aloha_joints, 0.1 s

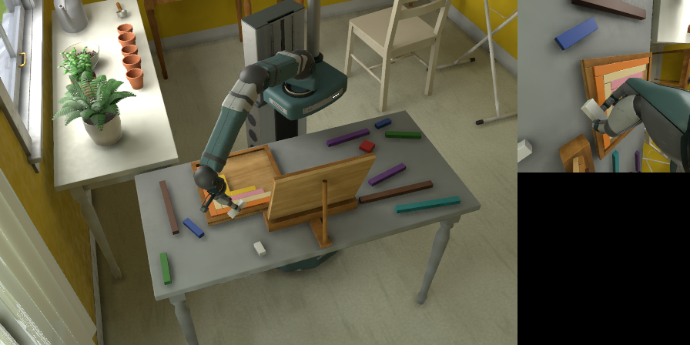R joints 68 61 65 81 99, 289 -489 843, 45 47 -76, -87 6 -48, 9, tips 15 30 124, 15 64 125, 7 44 64. Torso joints 620. Base. Camera 1311 -1060 2216, -58 39 -72, 60 80 -5
[1.190, 1.060, 1.126, 1.419, 1.733, 0.09, 0.015, 0.030, 0.124, 0.015, 0.064, 0.125, 0.007, 0.044, 0.064, 0.620, 0.000, 0.000, 0.000]

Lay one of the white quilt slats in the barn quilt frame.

[1.219, 1.049, 1.162, 1.370, 1.293, 0.00, 0.016, 0.042, 0.121, 0.017, 0.052, 0.121, 0.007, 0.044, 0.063, 0.620, 0.000, 0.000, 0.000]
